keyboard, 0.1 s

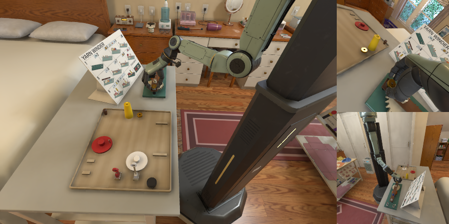R -57 550 771, -1 100 1, -98 0 -17, 33, tips 19 30 148, 31 82 150, 8 82 150, -13 49 80. Base. Camera 630, 4 70 71, 100 -5 0

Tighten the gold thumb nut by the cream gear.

> q8
